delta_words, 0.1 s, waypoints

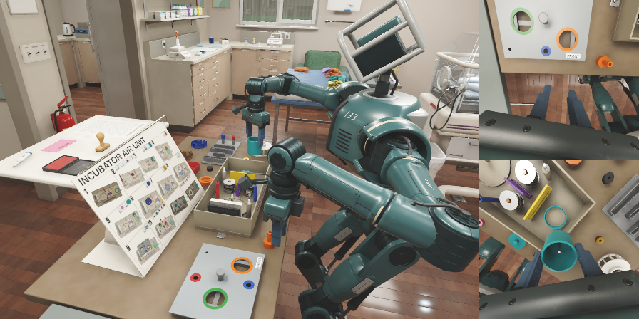R 67 465 1089, 1 100 0, -63 0 77, 55. L 100 477 555, 0 100 1, 42 -1 91, 30. Base. Camera 630, 1 45 89, 100 -2 0

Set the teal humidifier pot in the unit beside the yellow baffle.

R left 27 down 42 near 23 ccw 6 close 6 L away 1 B500500500
